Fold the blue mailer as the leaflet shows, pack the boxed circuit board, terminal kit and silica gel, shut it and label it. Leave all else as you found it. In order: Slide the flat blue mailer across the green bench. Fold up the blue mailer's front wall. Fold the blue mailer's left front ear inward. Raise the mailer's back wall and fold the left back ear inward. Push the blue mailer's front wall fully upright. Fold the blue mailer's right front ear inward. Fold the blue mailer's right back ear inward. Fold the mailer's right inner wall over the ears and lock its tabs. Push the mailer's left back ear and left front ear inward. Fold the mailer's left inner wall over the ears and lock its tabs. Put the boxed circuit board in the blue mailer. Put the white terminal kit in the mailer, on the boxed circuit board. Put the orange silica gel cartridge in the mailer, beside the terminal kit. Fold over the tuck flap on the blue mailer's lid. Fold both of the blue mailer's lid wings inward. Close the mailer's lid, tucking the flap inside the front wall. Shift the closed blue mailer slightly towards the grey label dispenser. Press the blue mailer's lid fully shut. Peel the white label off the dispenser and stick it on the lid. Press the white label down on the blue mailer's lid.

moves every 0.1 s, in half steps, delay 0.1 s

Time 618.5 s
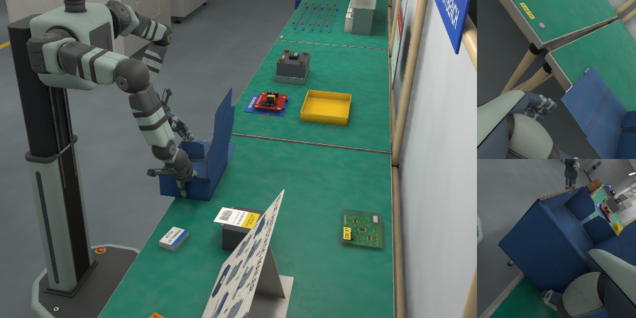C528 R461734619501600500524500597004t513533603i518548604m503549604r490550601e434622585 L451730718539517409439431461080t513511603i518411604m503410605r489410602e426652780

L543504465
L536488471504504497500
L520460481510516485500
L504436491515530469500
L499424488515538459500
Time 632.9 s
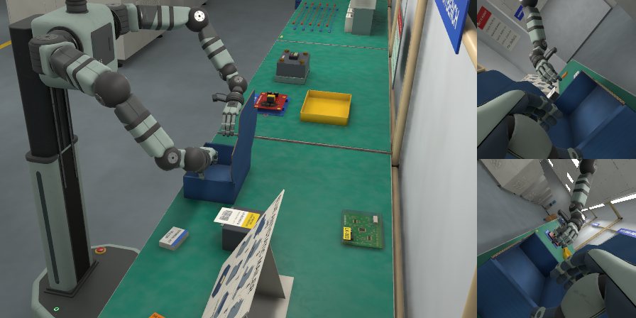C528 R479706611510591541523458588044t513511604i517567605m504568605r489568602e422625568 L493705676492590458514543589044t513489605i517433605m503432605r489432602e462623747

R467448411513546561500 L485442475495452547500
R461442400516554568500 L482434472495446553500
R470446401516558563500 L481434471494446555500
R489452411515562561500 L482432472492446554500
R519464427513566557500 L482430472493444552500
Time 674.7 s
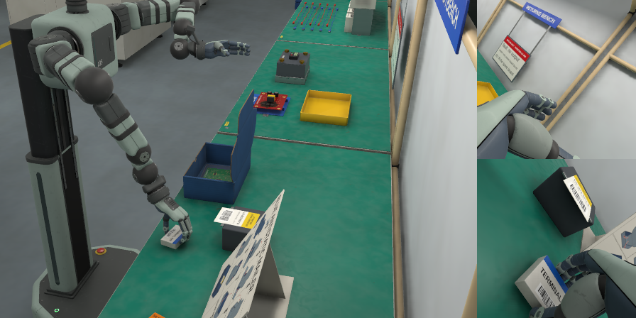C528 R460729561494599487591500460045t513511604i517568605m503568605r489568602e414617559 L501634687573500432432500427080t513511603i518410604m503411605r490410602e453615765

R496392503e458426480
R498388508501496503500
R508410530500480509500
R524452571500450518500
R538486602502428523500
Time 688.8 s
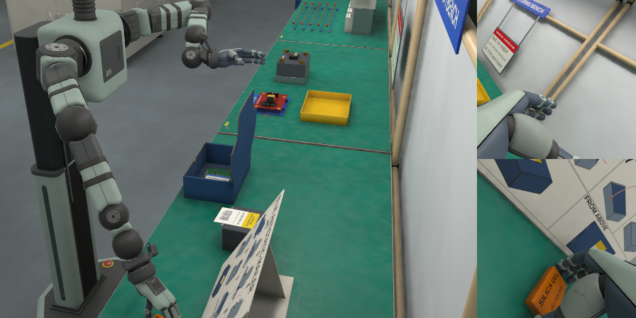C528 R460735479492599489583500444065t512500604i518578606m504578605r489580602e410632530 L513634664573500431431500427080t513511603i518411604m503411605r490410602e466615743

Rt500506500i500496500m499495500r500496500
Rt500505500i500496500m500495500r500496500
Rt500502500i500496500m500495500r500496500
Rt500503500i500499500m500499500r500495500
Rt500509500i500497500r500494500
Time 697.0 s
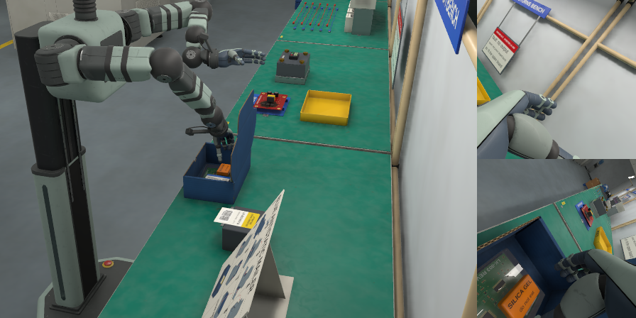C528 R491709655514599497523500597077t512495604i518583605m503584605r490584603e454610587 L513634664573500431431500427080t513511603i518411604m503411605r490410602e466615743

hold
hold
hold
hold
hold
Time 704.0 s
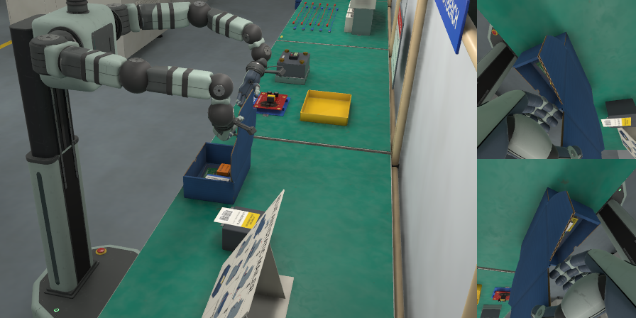C528 R502671615547514587448584514040t513513604i517565605m503565605r490566603e433622582 L513669663503514401551415489039t513487605i518434605m504435605r490434602e465617739

R489498508483498470500e449544427 L492498498502504468500
R490496506481498462500e444536431 L491500500502504459500e488510539
R487502509476498458500e443528439 L487504500504502451500
R482508514473500454500 L484508501505498447500
R480510515472502451500 L482510500505496443500
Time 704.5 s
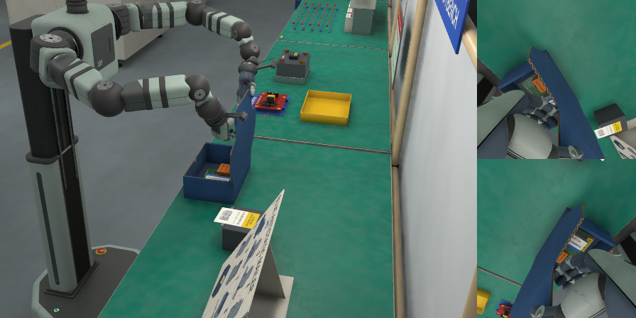C528 R500672616551514585480598495041t514512604i517565605m503565605r490566603e417632563 L511670662507514401514402487040t514487605i517436605m504435605r490434602e461619752

R482512514470502450500t498501500 L485514499506496441500t498500500
R482516514469504450500 L485516499508494442500t497499500
R484518515467506449500 L486518498511494441500t496499500i502496501
R485520513466506451500t497502500i501501500 L486520498512494442500i502494501
R485518513463506451500e466534493 L486518498512494442500t496498500i502493501
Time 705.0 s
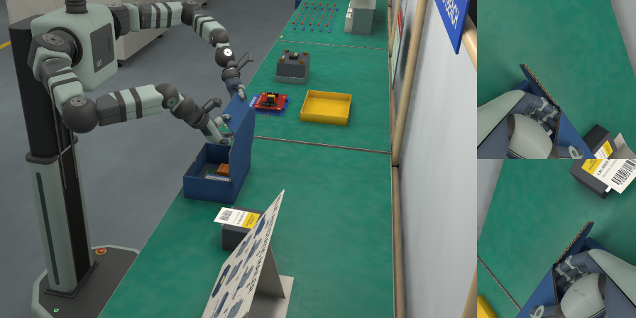C528 R496675619561513578524591467041t514512604i517565605m503565605r490566603e403639555 L507673662519513403463409481038t513488605i517439605m504435605r490434602e455622762

R488518512462506453500t497502500i500501500 L486518498515494441500i502492501
R490518513462506453500 L487518496515494441500i502492501
R490518513461506452500 L488522497517494442500t497499499i502492500
R490520511458508453500 L488524497519494442500i501492500e501556485
R491522509457508455500 L491526496520494443500i501492500e503562475
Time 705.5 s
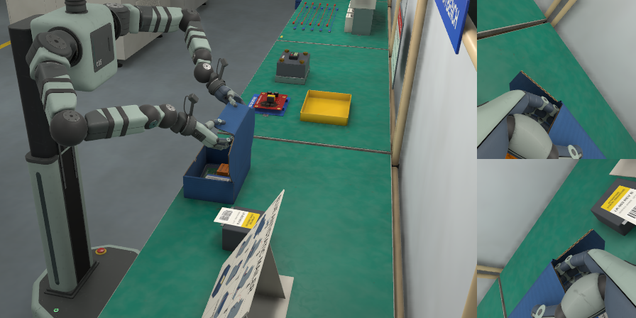C528 R494679621571511570553557437039t512514604i518566605m503565605r490566603e396649556 L504676661531511406424443468038t514486604i518436605m504435605r490434602e454632762

R494522508458508458500t498500500 L493526497521494446500i501492500e506570461
R496522505456508457500 L493526497521492446500t495501500
R496522505454510458500 L495528497524492445500i500494500
R496518505465508468500t499499500 L495522497520494458500t494501500
R498508504480504482500 L496512498511498477500
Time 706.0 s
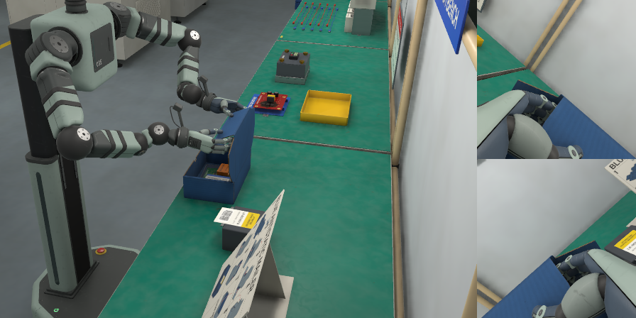C528 R493684621579510561560512421040t511514605i518566605m503565605r490566603e397663565 L503682661543510410411488456042t514487604i519430605m504435605r490434602e455648750

R494496499504498500500t501499500 L496502505496502503500i499496500
R487490494527494517500e479476470 L491492514481506526500t499494499i499503500m500501499
R480482477541490531500e466448446 L493482532476508542500t501487498i499508499m500503499
R475478459543488536500t501500500e457422433 L497476552477510549500t502479496i499513499m500505499r500505500
R472480438535490532500e449416436 L503480572482508542500t499503501i500502501m500498501r500501500
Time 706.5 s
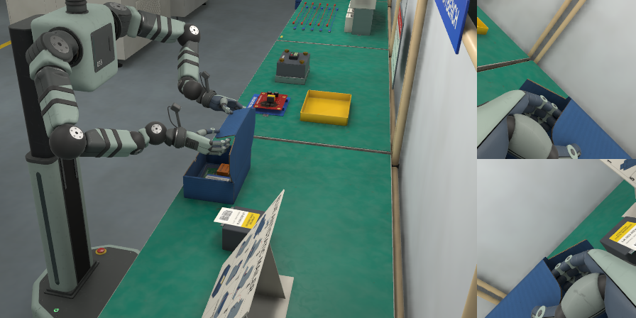C528 R489681617574508567560538430041t512513605i518566605m503565605r490566603e391654556 L502679667536507407415461464029t514478603i517436605m504438604r490435602e452638763

R471488422524492525500 L510490587487506532500t498510502i500498501r500499500
R475496408 L518500597495504515500t497514502
R479502399498500499500 L525504601501502498500t499506500
R489516415485488484500 L529516583508512479500t500500499
R505526443472472471500 L533526556514528462500
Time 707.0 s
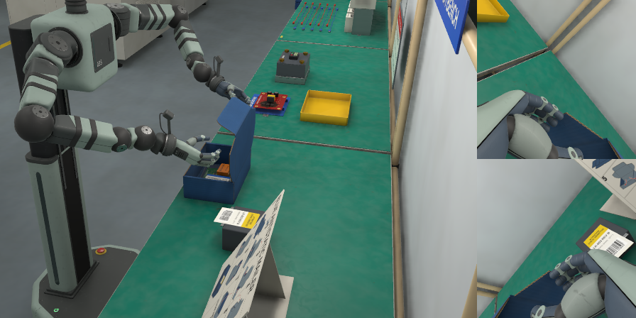C528 R484681594569508572561546436040t513513605i518566605m503565605r490566603e378640547 L507679690530507405416454470041t512489605i517434606m504434605r490434602e440629779

R521534461463460462500 L538532536519540451500
R525536470459456461500 L540536528521546448500
R524536474457454460500 L539536525521548448500
R523534475459454461500 L535532523520548450500e532556447
R515522483472466471500 L521520517514534462500
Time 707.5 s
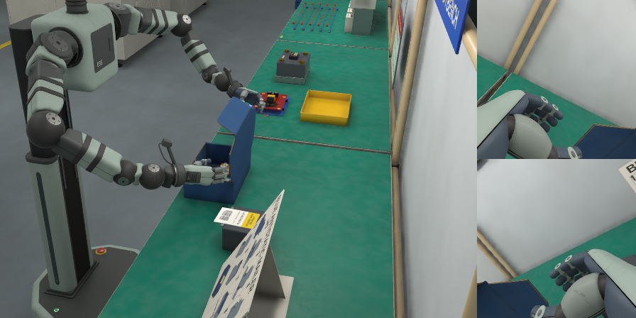C528 R490691586540518590591499459040t513513605i518566605m503565605r490566603e388647552 L517689698495518402400501505040t512487604i517434606m504434605r490434602e446639770

R503508493486486487500
L496498503502502496500
R493496501500500500500
L497498501
Rt500501500i500499500m500499500r500499500 L501500498t500499501i500501500m500501500r500501500
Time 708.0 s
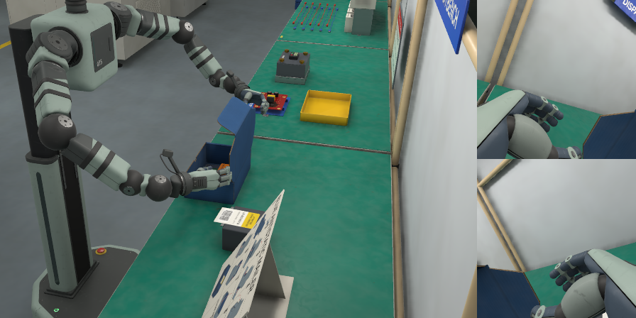C528 R490692585535521591594491466040t513513605i518566605m503565605r490566603e390648553 L517690699491521403401509511040t512487604i517434606m504434605r490434602e447641767

R515498514t500504500i500496500m500496500r500495500 L506500478t500496501i500505500m500505500r500504500
R534496532t500505500i500495500m500495500r500494500e524516516 L511498450t500495500i500506500r500505500
R533496547t500505500i500495500m500495500r500494500e527516517 L505498434t500495500i500506500m500505500r500505500
R520498556t500505500i500495500m500495500r500494500 L494498433t500494500i500506500m500505500r500505500
R511498556t500504500i500495500m500495500r500494500 L485496438t500495500i500506500m500505500r500505500
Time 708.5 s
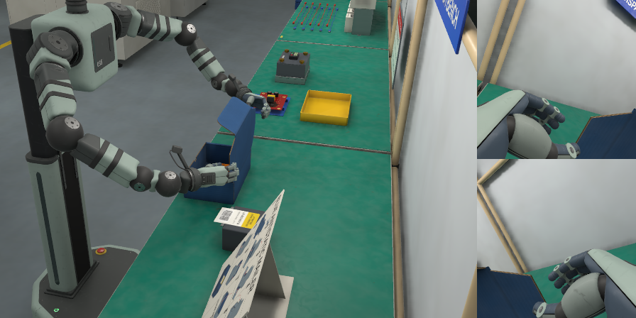C528 R496692594535521591594492466029t513518605i517559605m503559605r490558603e395650556 L519690687491521403401508511027t513481605i517442606m504441605r490440602e451642762

R507498550t500504500i500495500m500495500r500494500 L482498440t500495500i500506500m500505500r500505500
R504496533t500505500i500495500m500495500r500494499 L487498458t500495500i500506500m500506500r500505500
R501498516t500505500i500495500m500495500r500494499 L493498481t500495500i500506500m500506500r500505500
Rt500505500i500494500m500495500r500494500 Lt500494500i500507500m500506500r500505500
Rt500505500i500494500m500495500 Lt500494500i500507500m500506500r500505500
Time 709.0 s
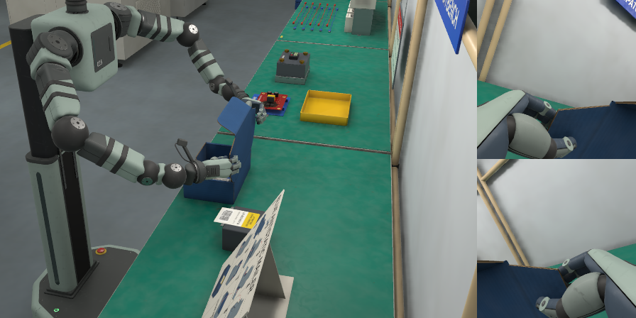C528 R498692601535521591594492466014t513525605i517551606m503551605r490549602e397651557 L516690678491521403401508511010t513473605i517451606m504449606r490448602e453642760

Rt500505500i500494500m500495500r500495500 Lt500494500i500507500m500506500r500505500
Rt500505500i500494500m500495500r500494500 Lt500494499m500506499r500505500
Rt500505500i500493500m500494500 Lt500494499m500505499r500505500
Rt500506500m500495500r500499500 Lt500494498i500504499m500501499r500507500
Ri500497499 Lt501488496i500506498m500501499r500508500
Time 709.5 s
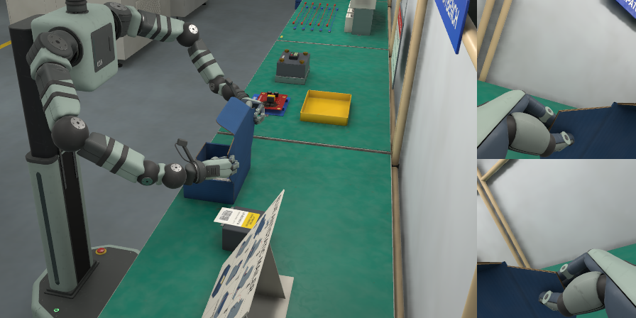C528 R498692601535521591594492466000t513531605i518544606m503544606r489543603e397651557 L516690678491521403401508511000t513469605i518457606m504456605r490456602e453642760

Rt500506498i500496499m500499499r500498499 Lt502484493i499509496m500502498
R496498503500502500500t501512495i499493498m500498498 Lr501504498
R494498504500506500500t501516493i499491496m501497497 L497498501500498500500r501505497
R482500509500524500500r500498499 L481500502500478500500t501485495
R468500516501546498500t501515494i499489496m501495498 L461500503500454500500i500508497r501504498
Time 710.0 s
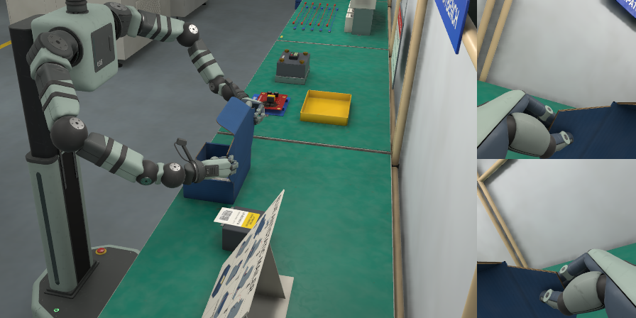C528 R497692601542521588591492458000t513533604i518544606m504544605r489543602e394651556 L516690678497521402400509505000t513468604i517458605m504457604r489458603e452641761

R457500526503560499500r501497499 L445500498500440500500
R456500532503564499500 L441502489500436500500e485546495
R465502536508566502500 L446504479498434504500e492570465
R476502542513564506500 L453504469494436508500
R485504537513552506500e519580576 L464506469492448512500t502487495i498510496r501506497
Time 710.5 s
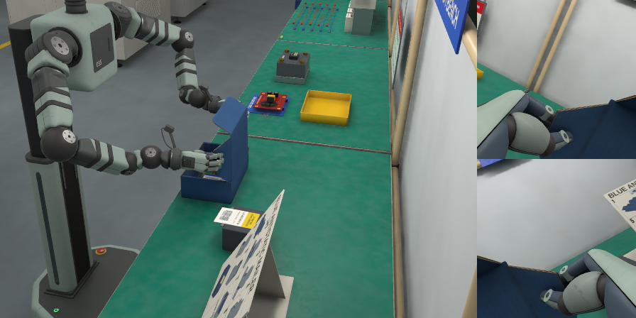C528 R488692607583520552554495416000t513533604i517543606m504543605r490542602e390664563 L505690677551520417414506449000t513467604i519456606m503456604r489457603e448653758

R489504528511536505500 L474506475493464510500e490572433
R493504523507528503500 L479506474495474506500e471574444
R496504522507526503500e515548567 L483506476495476506500e441592452
R497504521508526502500e509550575 L484506477495476506500e412604447
R496504527508530502500e507556596 L484508473494472504500t500486494m500501500r501503498e389610421
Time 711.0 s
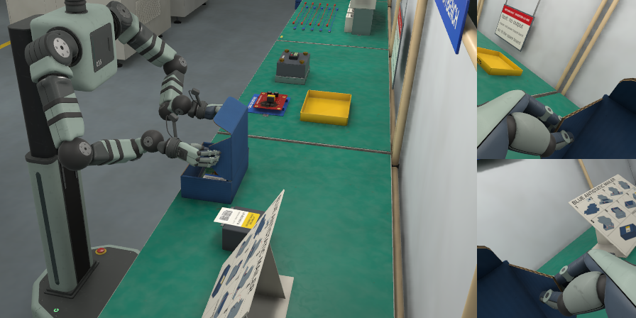C528 R487693611594520529528504404000t513532605i517542606m504543605r490542602e393678579 L501690673571520433432496427000t514468605i517456606m503456604r489458602e437675744

R498504537508534502500e496566633 L481508465494468504500e379600382
R496508540508534502500i500492497m499496498e480562654 L477514465493468505500e383574369
R482520529508522497500e461544614 L466526477492478503500e404542414
R470532521509508491500e449526560 L459538489488494497500e425522471
R467540518509500486500e449516529 L458544495486502491500t500488496m500506498e437516503
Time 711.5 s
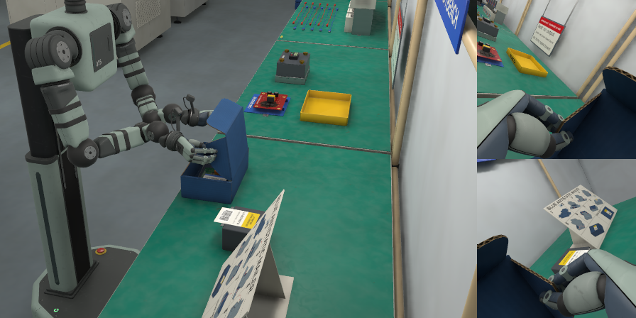C528 R482696617598516507506510401000t513532605i519543606m503544606r490544603e385691607 L495694670585516450451490413001t513467604i517454607m503453606r490455603e411691722

R471542515509496486500e449512518 L461546499485504490500e442512510
R475544506505490494500t502516494r501495497e448508497 L468548507485510490500e448508530
R479540499502484501500e456502472 L474544512485518490500e465502550
R487526498499486502500e474498472 L483532507489516495500
L491516500
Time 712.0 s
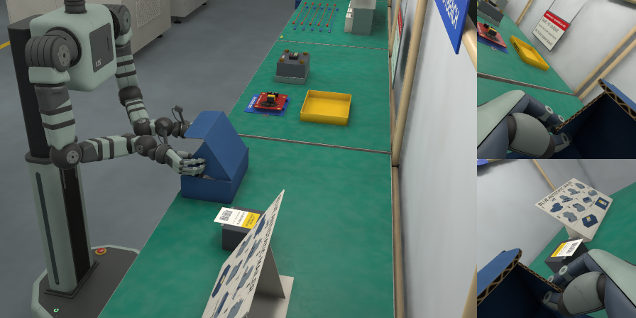C528 R475704617599510513512513402000t512531604i519542605m502545606r490545603e374692605 L489703673583502444445485418001t511468604i517455606m503453606r489453604e401693729

R503504504501496503500
hold
Lt504487496m501507496r501508496
Rt503513496i499495498m501495498r500496498
Rt501504499i499498499m500498499r500499499
Rt500499500i500501500m500501500r500501500
R502500505
Ri500501501m500501500r500501500
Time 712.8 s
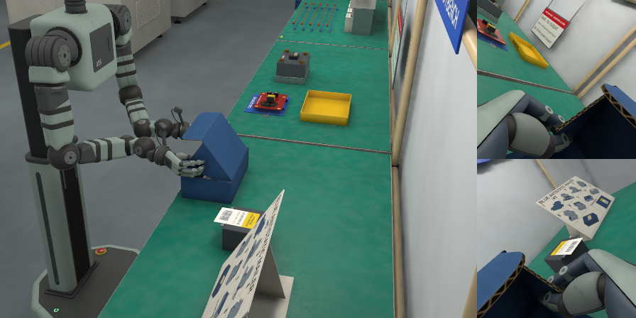C528 R475705617598510514513513402002t512529605i519542605m502546606r489546603e374692605 L489703674583501444445485418001t511468604i517456606m503453606r490453603e400693730

R500498504t500500499i500502501m500501500r500501500
Rt500497500i500503501m500504500r500503500
R496498503t500493500i499507500m500508499r500508500 Lt505487496
R495498502t501491500i500514498m501511499r501509499
R480500506t501490500i499517497m501510499r500511499
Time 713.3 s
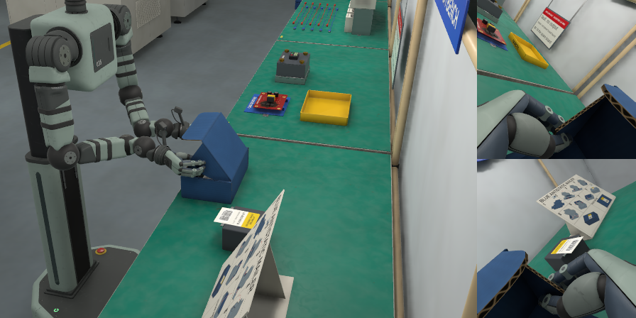C528 R475705618598511515514513402013t512525605i518548607m502552605r489552603e373692605 L489703674583501444445485418001t512469604i517456606m503453606r490453603e400693730

R461504508t501489500i499516497m501509500r500509499e465502508
R452508508t500489500i499511499m500509500r500510500e451502514
R453506502t500493500i500504501m500506500e453500506
R456500468t500497500
R459488432502498496500t500501500
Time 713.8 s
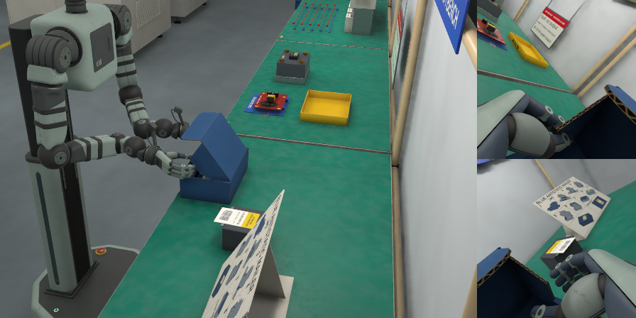C528 R465706619598511515514513402042t513511605i518566605m503565605r490566602e362692604 L489703674582502443444484418001t513469604i517457606m504454605r490454603e400693730

R475460428510486489500t500502500 Li500509497
R494432448516470481500
R512412470514450485500
R524404492503434495500
R534408521487426509500
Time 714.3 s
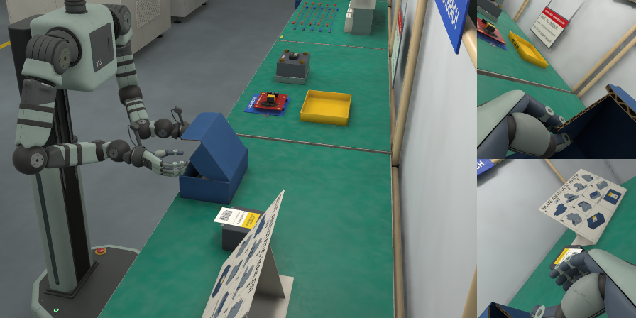C528 R462690606591499542541519411041t513513605i518566605m503566605r490566602e359674569 L489703673582502443444484419001t513469604i518457606m504454605r490454603e400693730

R543424545473428520500
R541442557464440525500 L497502496497502501500
R537456562459450525500e560434462 L496502498
R532470568455456525500e573464486
R526486576449460524500e599484505
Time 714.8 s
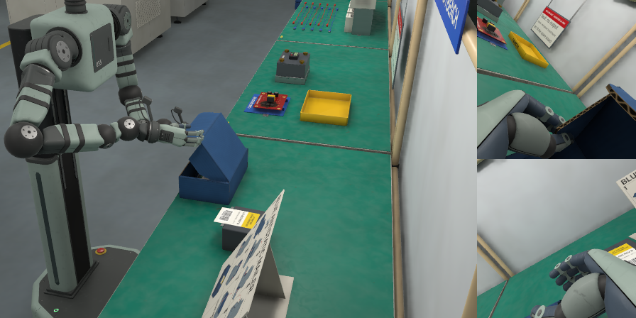C528 R472675620553530579580512441041t513513605i518566605m503566605r490566602e375651551 L489703673582501443444484418001t513469605i518457606m504454605r490454603e400693730

R522496584444462524500e628492524
R520502594435464520500
R520504603429466515500
R518506611426470507500
R518508606428476497500e668428636
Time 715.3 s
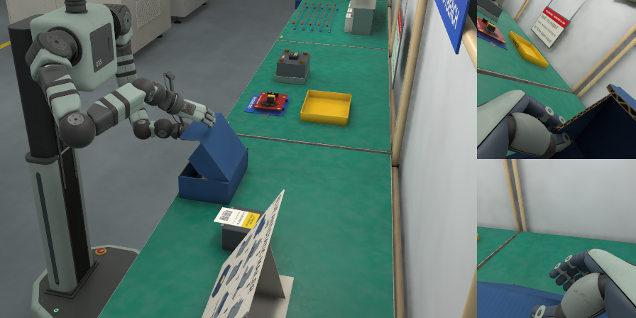C528 R477675643521577560594500467041t513513605i518566605m503566605r490566602e417645568 L489703673582501443444484418001t513469605i518457606m504455605r490454603e400693730

R514514582446486492500e616434615
R507524554469496492500e564456579
R501534525486500491500e524484534
R497536505494498488500
R496530498496498480500
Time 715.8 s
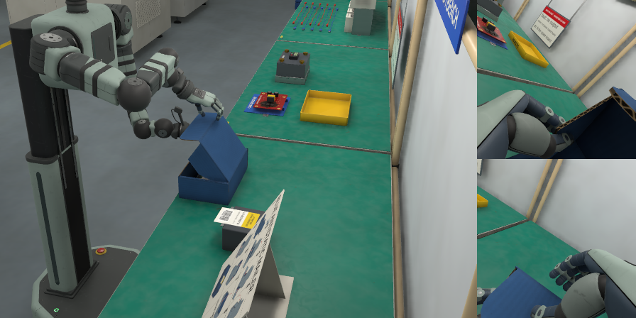C528 R481682659523592533596484478041t513513605i518566605m503566605r490566602e433636585 L489703673582501443444484419000t513470605i518458605m504455605r490454603e400693730

R496522500495500473500e493492483
R494516504493500468500e510446494
R495516502493500468500e526408519
R503520495495500478500
R516526490
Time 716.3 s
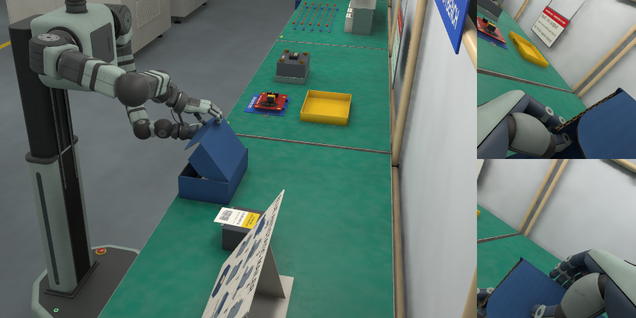C528 R481687659544585528589460480040t514513604i518566605m503566605r490566602e436623587 L489704673582501443444484419000t513469605i518458605m504455605r490454603e400693730

R521524492503500508500t498500500
R520520496508500526500t497500500 Li499506498r501507496
R519516493509500537500
R520516492508500539500
R513510495507500528500t497503500
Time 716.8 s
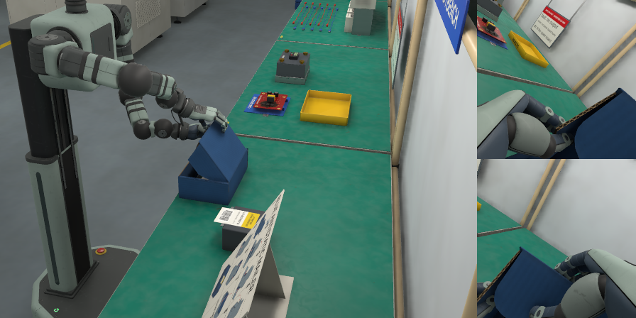C528 R485693657529590532595477478043t514510605i518566605m503566605r490566602e435627585 L488704673582501443444484419001t513469605i518458606m504455605r490454602e400693730

R505504498503500512500t497501500
Rt499507500i500497500m500499500r500496500
Rt500513499i500493499m500497500r500494500
Rt501518497i499491498m500496499r500498500 Lt502487496m500504498r500505497
R496500498498500495500t501522496i499491498m500494499r500497499 Lt501494498i499503499m500502499r500502499
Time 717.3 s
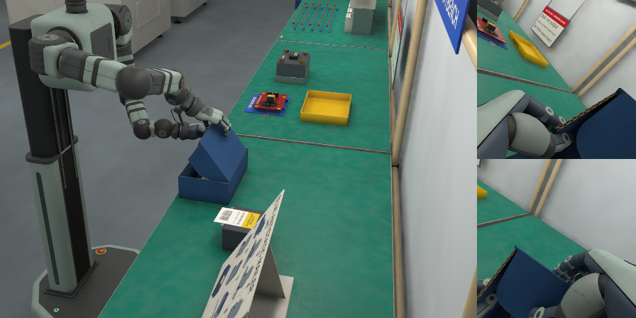C528 R487694657521592534597486478039t513512605i518562605m503565605r490565602e435626585 L489704673582501443444484419001t513469605i518458606m504455605r490454602e400693730

R492500498497502488500i500491499r500496499 Lt500501500i500499500m500499500r501500500
R489498499497502483500t501518496i500488498m500491498r500495499 L495498497r500499500
R487496500497502483500t501515496i500486497m500489498r500495499 Lm500499500r500499500
R486496502497500483500r500495499 Lt501500500i500498501m500499500r500499500
R486496502497500483500t500509498i500491498m500494499r500499500 L496498500t500501500i500496501m500498500r500498500
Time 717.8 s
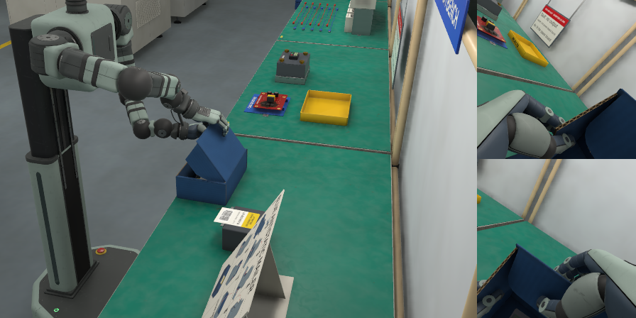C528 R486694656533590530594474477019t513526603i518556604m503558604r490560601e435626585 L488703673582502443444483419003t513472605i518459605m503454605r490453602e400693730

R488496503497500483500t500503499i500496499m500498500 L496496503t500505499i500490500m500494500r500494500
R488498503495500482500t499499500i500498500m500499500 L496496503t500509499i500485498m500491500r500492500
R488498501495502482500t499496501i499500500m500500501r500501501 L485498504t500513499i500485500m500489501r500490500
R489496499497502483500t499496501i499500500 L471502506t500510500i500487500m500491500r500491500
R489496499496502485500t499497501 L458504509t500504500i500494500
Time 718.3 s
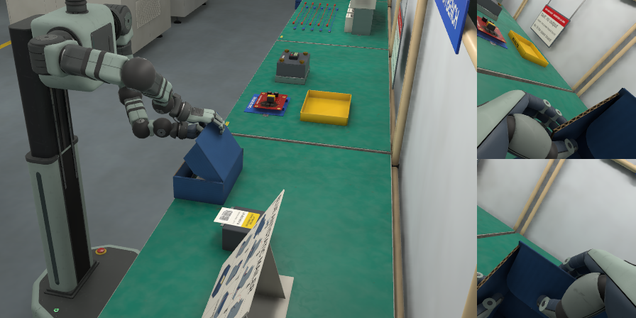C528 R484693656547584527588458477022t513523604i518557605m503558605r490560602e438620591 L486703673582502443444483419027t513482604i518443605m503443605r490443602e398693732

R492498498495502487500i500499500m500499499 L455504512t500499501i500498500
R495500497498500490500t498500500 L467502528t500497500m500499500
Ri500499500 L481496553t500498500
Rt499500500m500499500 L495488580506506501500e495476589
L505482596516514503500e507458621
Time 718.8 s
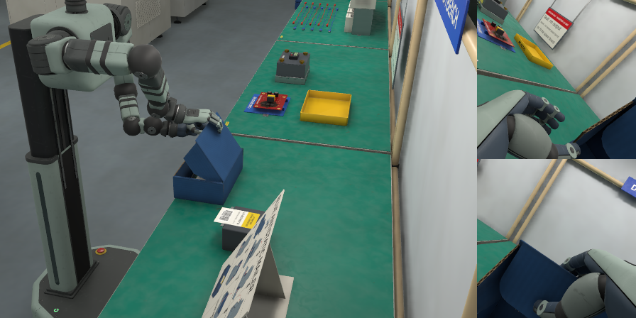C528 R483693656554580525584451478028t513518605i517558605m503559605r490560602e440616597 L478704682582502442443484419031t513483604i518439606m503439605r490439602e394690744

R497500501 L511474603531526506500e526428650
R497502501499500497500 L511468603540536508500e539390665
R495510502497500492500 L511464598546540511500e545356657
R490518502496500485500 L509464593548540510500e552332633
R488528503494500480500 L510464591548540510500e557312603
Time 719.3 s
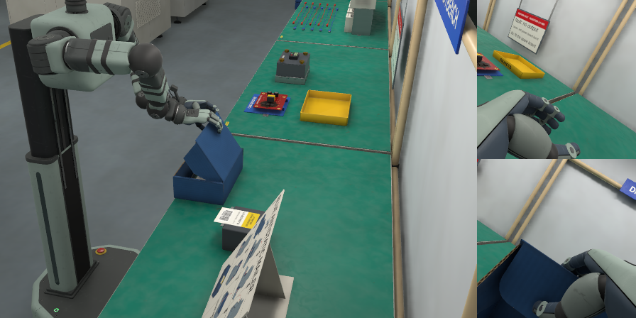C528 R482694656557579524582447479029t513518605i517559606m503559606r490560602e441615603 L480697708561529427423503436031t513483604i518439606m503439605r490439602e404659783

R486534502491502472500 L511464589547540509500
R482540500491502467500 L511466583542536509500
R479544501490500464500 L506478552528522507500
R477546502491500463500 L502490519
R478546505491500463500
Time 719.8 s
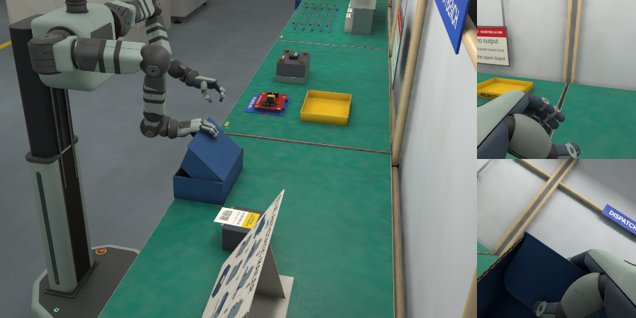C528 R478702657577561518564425483030t513517605i517560606m503560606r490561602e442629624 L482692727537557427408514464031t513483604i518439606m503439605r490439602e414623793

R482544505492500465500
R490530502495500478500
hold
hold
hold
